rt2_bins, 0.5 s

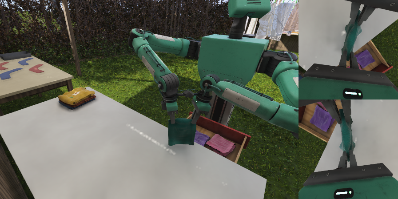R 546 -75 990, -12 13 -98, 76 65 -1, 9. L 482 7 994, 13 -14 -98, -76 -65 -1, 11. Base. Camera 1111 225 1461, -68 -55 -49, -64 77 3

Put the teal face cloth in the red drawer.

0 109 123 130 129 128 73 242 126 138 129 127 128 74 240 128 128 128
